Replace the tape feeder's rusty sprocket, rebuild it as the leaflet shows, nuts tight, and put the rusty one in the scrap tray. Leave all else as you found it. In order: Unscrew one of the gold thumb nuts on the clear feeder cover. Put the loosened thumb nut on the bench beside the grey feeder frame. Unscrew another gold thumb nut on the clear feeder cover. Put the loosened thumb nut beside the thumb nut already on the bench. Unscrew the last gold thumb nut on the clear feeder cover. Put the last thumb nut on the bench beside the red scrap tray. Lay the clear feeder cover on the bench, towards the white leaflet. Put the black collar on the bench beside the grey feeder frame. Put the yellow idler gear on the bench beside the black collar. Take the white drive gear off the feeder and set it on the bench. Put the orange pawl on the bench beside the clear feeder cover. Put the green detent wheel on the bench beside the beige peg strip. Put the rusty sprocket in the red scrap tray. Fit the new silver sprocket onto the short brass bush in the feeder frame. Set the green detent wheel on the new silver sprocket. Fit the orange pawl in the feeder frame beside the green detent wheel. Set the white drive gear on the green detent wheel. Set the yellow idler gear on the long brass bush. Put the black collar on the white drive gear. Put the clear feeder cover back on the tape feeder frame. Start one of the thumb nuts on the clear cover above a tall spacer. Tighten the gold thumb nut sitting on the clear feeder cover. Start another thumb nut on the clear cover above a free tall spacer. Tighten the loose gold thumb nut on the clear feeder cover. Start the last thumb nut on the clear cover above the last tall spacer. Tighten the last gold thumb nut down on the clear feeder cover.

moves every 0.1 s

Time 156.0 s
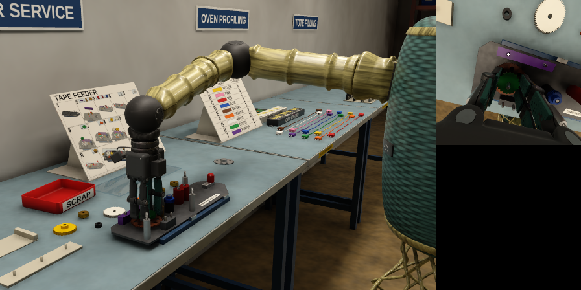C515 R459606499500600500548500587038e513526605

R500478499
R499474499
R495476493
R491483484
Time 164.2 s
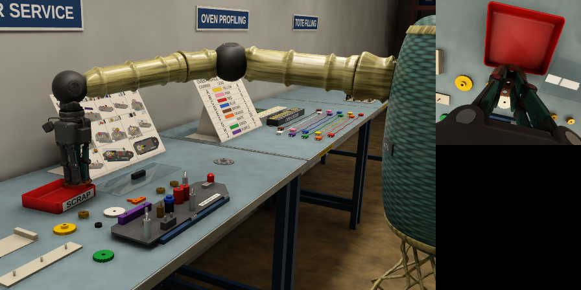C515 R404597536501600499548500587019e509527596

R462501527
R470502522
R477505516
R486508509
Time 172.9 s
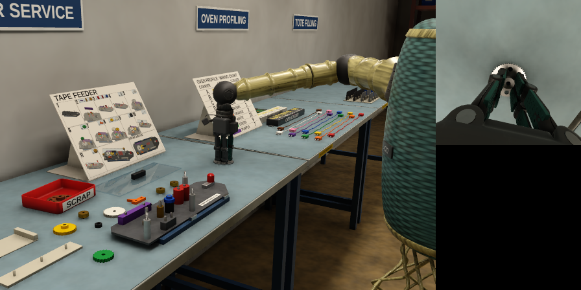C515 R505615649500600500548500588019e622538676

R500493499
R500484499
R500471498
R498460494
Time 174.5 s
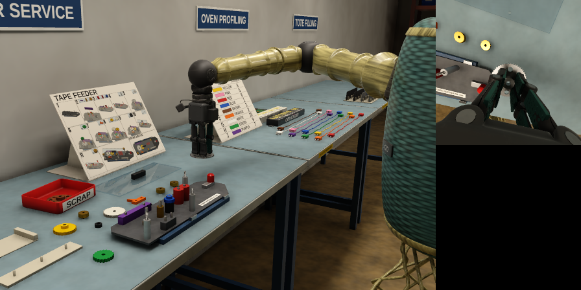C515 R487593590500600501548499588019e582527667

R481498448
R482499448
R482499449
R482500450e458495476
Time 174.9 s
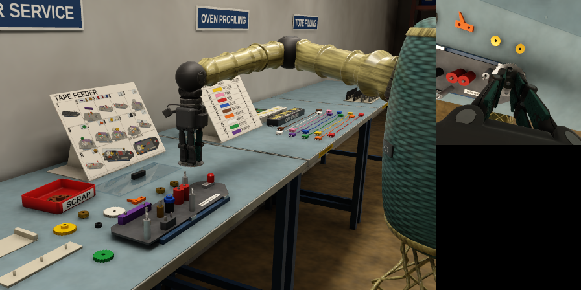C515 R479593566500600501548499588019e562522657

R482499449e458497474
R482499448e458495471
R481499448e459494469
R482500449e460497467
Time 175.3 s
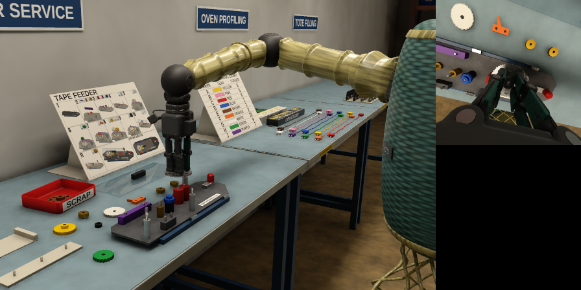C515 R472593543500600501548499588019e544520643

R482499449e462497466
R482499449e464497465
R482499449e466498464
R482499449
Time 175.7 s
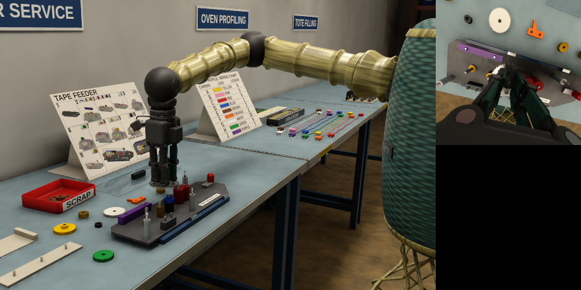C515 R465593521501600501548499588019e528519626

R482500450
R483500454
R486502462
R490505472
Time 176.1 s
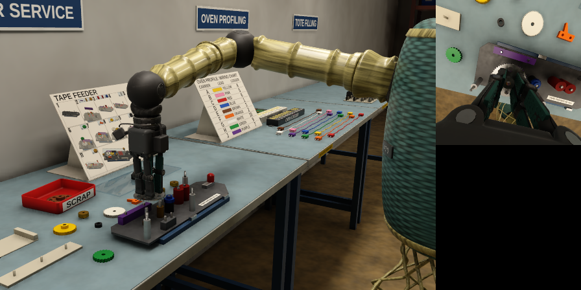C515 R460594502501600501548499588019e516518608

R494509485
R498511494e496511496
R500508499e500508502
hold
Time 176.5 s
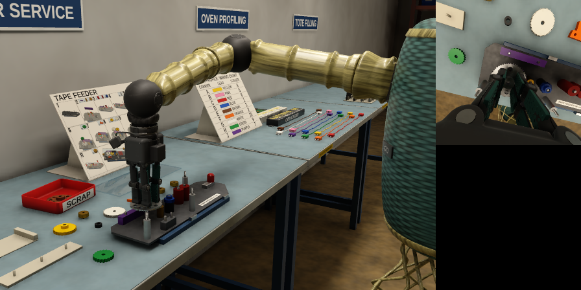C515 R459598499500600500548500588019e514521605

R500499500
hold
hold
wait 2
R500500501
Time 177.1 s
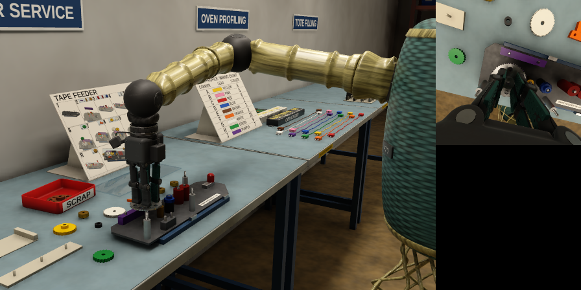C515 R459598499500600500548500588019e514521605

hold
hold
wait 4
R501500500
R501502500
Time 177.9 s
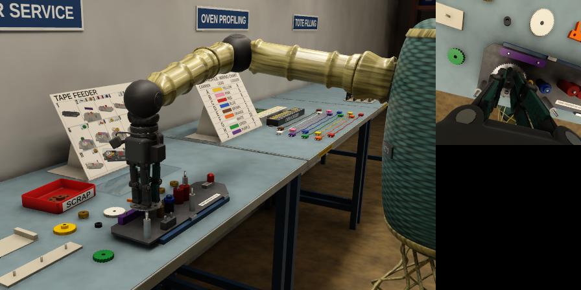C515 R459598499500600500548500588019e514521605

R500504500
R500505500
R500505499
R501505499
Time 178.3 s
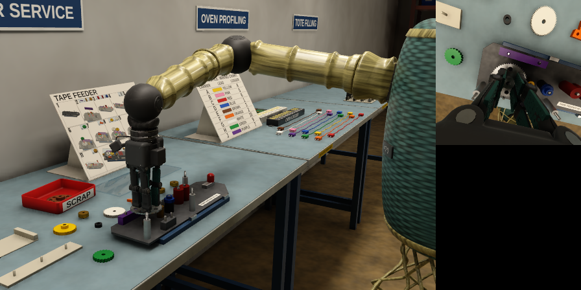C515 R459600499500600500548500588019e514522605

R500505500
R500505500
R500505500
R500505500
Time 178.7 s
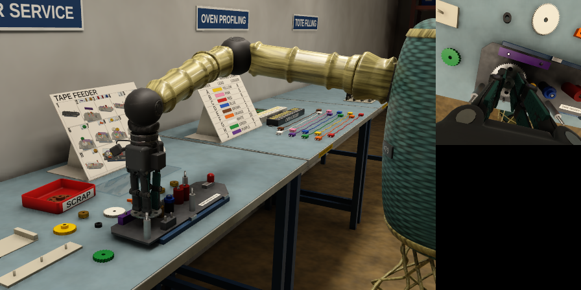C515 R459603499500600500548500588019e514523605

R500505500
R500505500
R500505500
R500505500
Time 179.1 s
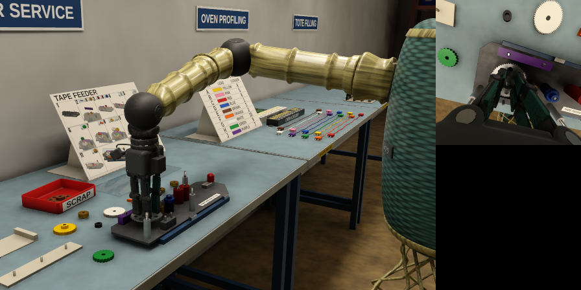C515 R459605499500600500548500588019e513524605

R500505500
R500505500
R500505500
R500505499
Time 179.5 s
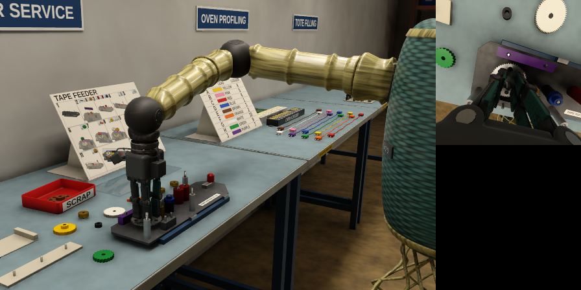C515 R459608499500600500548500588019e513525604

R500504499
R501504500
R501504500
hold
R500500500500500500500
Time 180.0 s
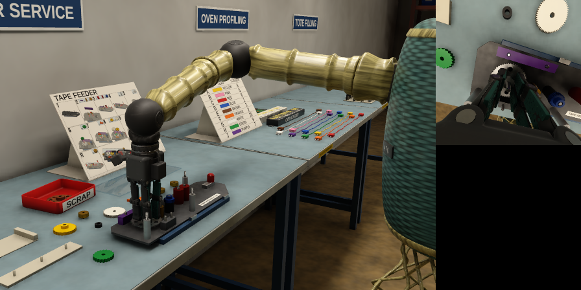C515 R459608499500600500548500588019e513526604

hold
hold
hold
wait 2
R500500500500500500533
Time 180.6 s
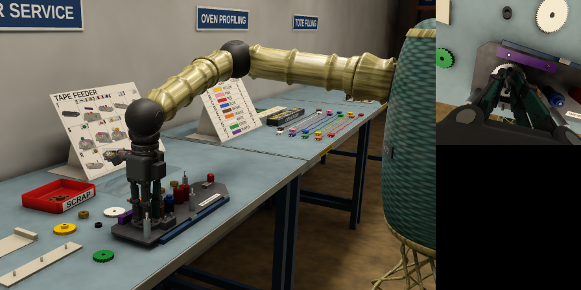C515 R459608499500600500548500588019e513526604

hold
hold
hold
R501499499
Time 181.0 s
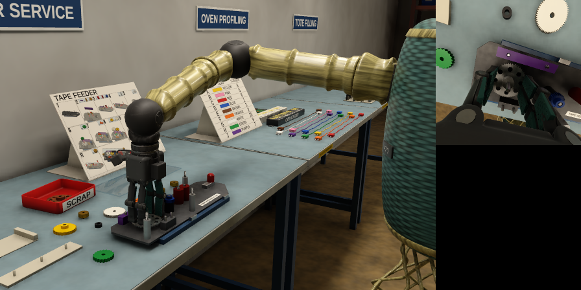C515 R459608499500600500548500588053e513526604

R501495499
R500488500
R500480500
R500475499
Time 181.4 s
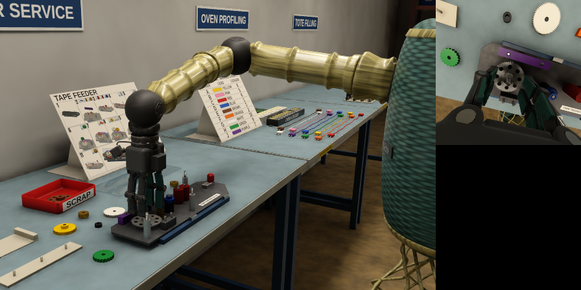C515 R459602499500600500548500588053e514523605

R498478496
R495484492
R490492484
R485499476
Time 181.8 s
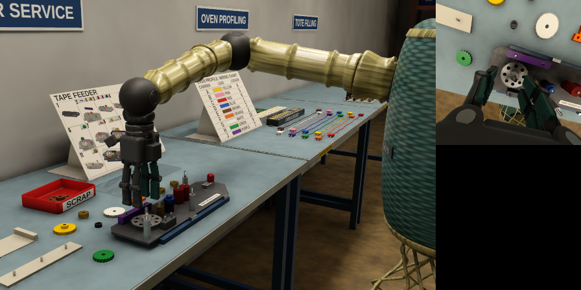C515 R456596494500600500548500588053e512519601

R480503467
R477504461
R476504460e482509458
R476504462
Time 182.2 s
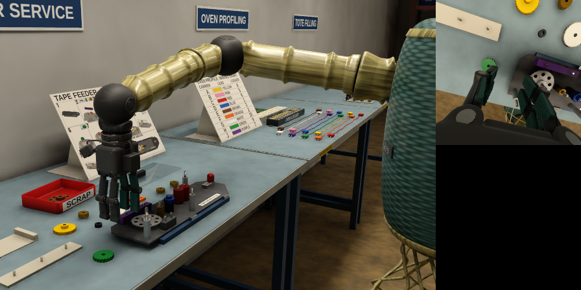C515 R447598477501600500548500588053e505522584

R479509467
R484514473
R490522484
R495527493
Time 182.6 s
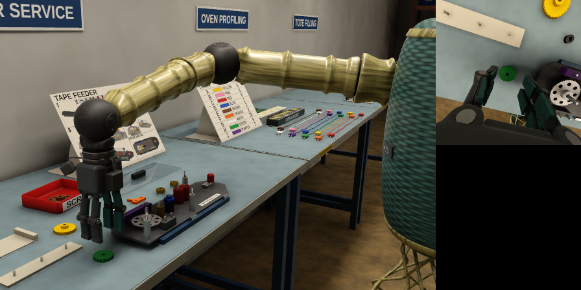C515 R441605467501600500548499588053e501526570

R498524498
R500516499
R501507500
hold
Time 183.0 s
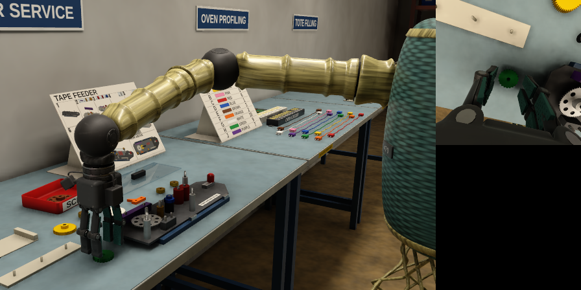C515 R441611467500600500548500588053e501530569

hold
R500500500
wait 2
R500505500
R500510500
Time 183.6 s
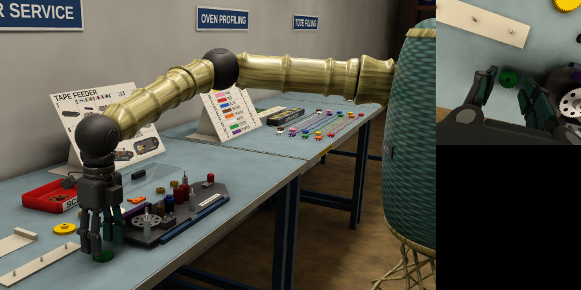C515 R441612467500600500548500588052e501531569

R500512499
R500511500
R500506500
hold
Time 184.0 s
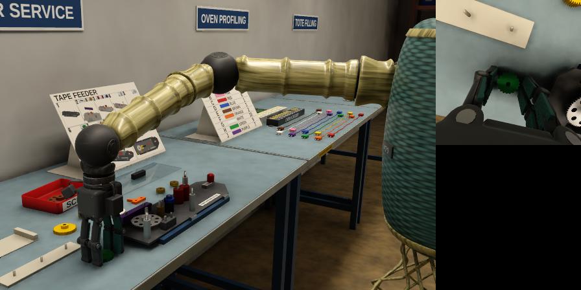C515 R441617467500600500548500588053e501533569

hold
R501500500
R501500500500500500479
R500500500
hold
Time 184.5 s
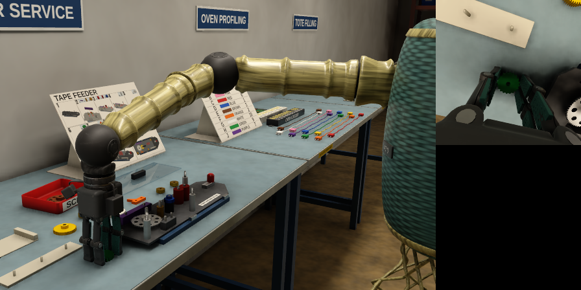C515 R441617467500600500548500588038e501533569

hold
hold
hold
R500494500500500500490
R500487500
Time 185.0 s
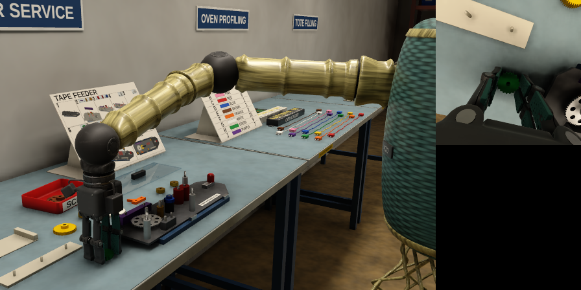C515 R440615467500600500548500588038e501533569

R500478500
R501472500
R502466502
R504464507
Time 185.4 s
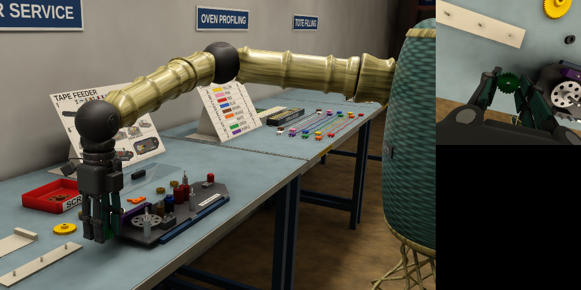C515 R441602467500600500548500588037e501526570

R511468518
R518477528e511490534
R523487536500500499500e514494541
R525496541
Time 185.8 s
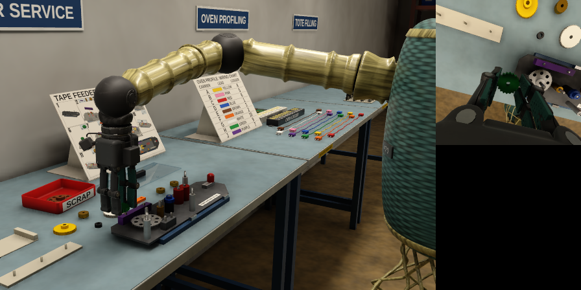C515 R449594481499600500548501588037e506520584

R526499540
R525501538
R520505532
R515509523
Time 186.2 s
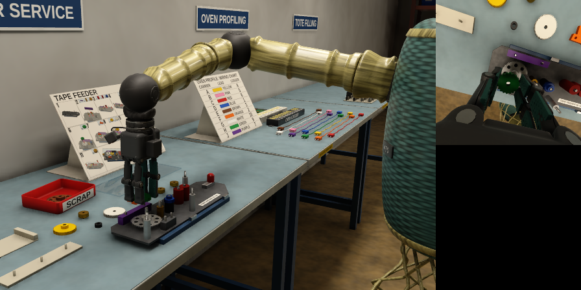C515 R457595497500600500548500588037e513519601

R509512513
R504512505
R501508501
hold
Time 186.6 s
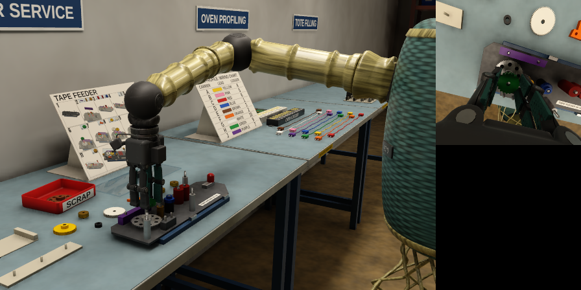C515 R459599499500600500548500588037e514520605

hold
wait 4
R500501500
R500503500
R500504500
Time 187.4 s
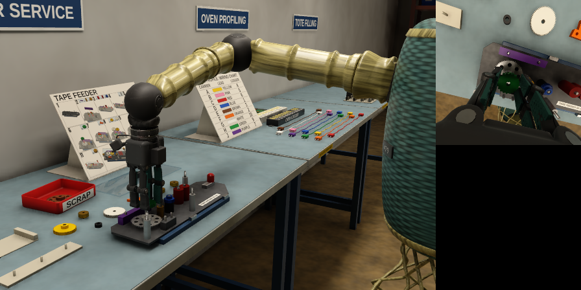C515 R459600499500600500548500588037e514521605

R500505500
R500505500
R500505499
R500505499
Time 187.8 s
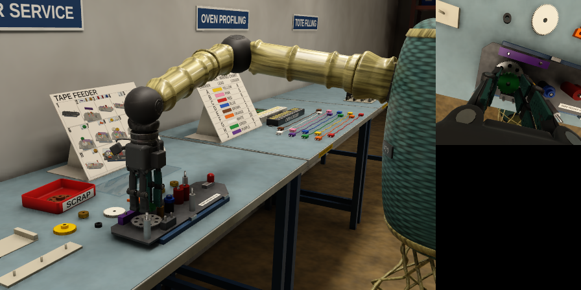C515 R459602499500600500548500588037e514522605

R500505500
R500504500
R501504500
R501505499
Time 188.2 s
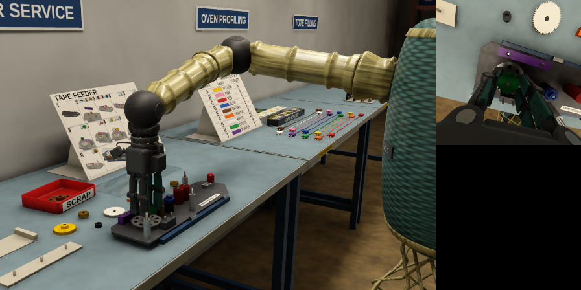C515 R459604499500600500548500588037e514523605

R500505499e500506501
R500505500
R500505500
R500505500
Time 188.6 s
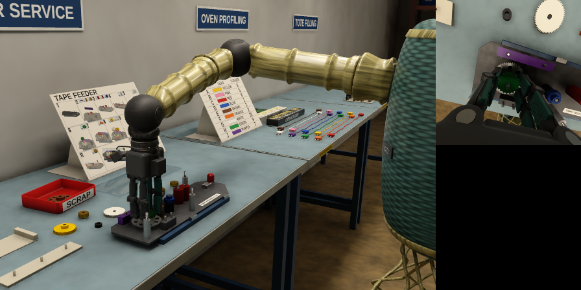C515 R459606499500600500548500588037e513525605

R500505500
R500504500
hold
hold
R500502500500500500516
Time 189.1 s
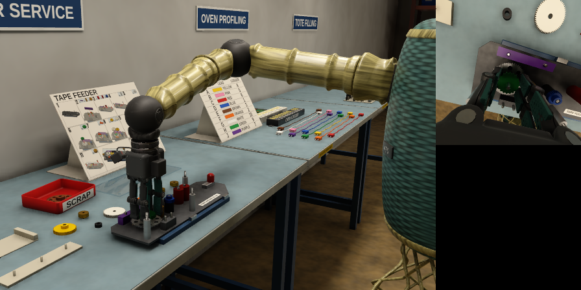C515 R459607499500600500548500588037e513525604

R500500500
hold
R500498499
R501493499
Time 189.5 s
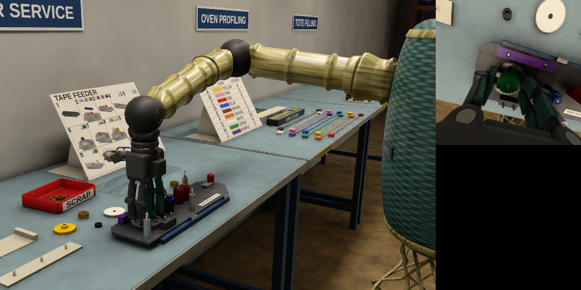C515 R459606499500600500548500588054e513525605

R500487500
R500480500
R500477501
R498481508
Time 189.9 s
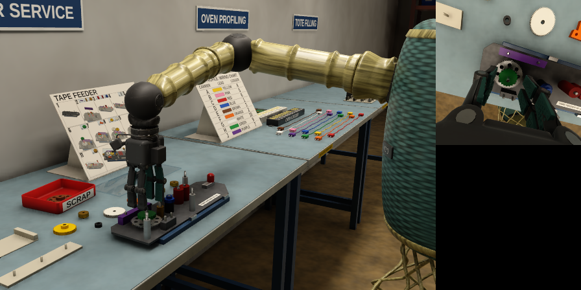C515 R459598500500600500548500588054e514521605

R496489516
R494497527
R492501536e513505522
R490502544e516508526
